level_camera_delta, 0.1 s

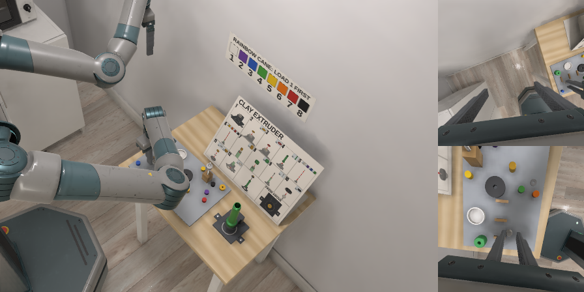R -71 1389 902, 1 100 0, -73 0 -68, 30. L -152 1124 1271, 0 100 0, 52 0 -85, 128. Base. Camera 1434, 11 81 58, 99 -13 0

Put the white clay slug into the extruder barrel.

R502506503 L500500500500500500500 B500500500
